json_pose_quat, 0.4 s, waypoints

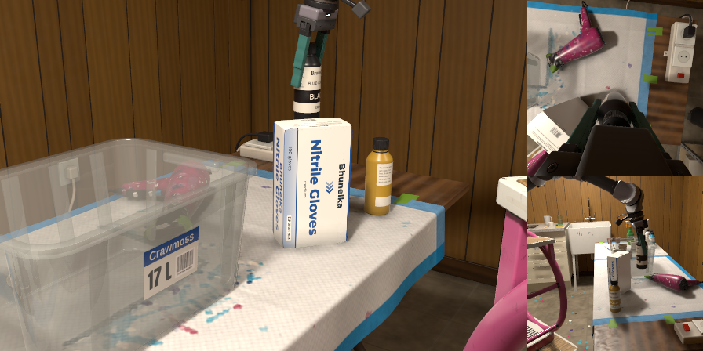R 960 220 263, 15 15 -98, 71 -71 0, 51. Camera -198 526 442, 94 -18 -30, -19 -98 0
{"arm": {"position": [0.960, 0.220, 0.263], "rotation": [0.041, -0.918, -0.381, -0.097], "gripper": 0.051}}

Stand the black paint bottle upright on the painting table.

{"arm": {"position": [1.001, 0.184, 0.138], "rotation": [0.040, -0.918, -0.382, -0.099], "gripper": 0.047}}
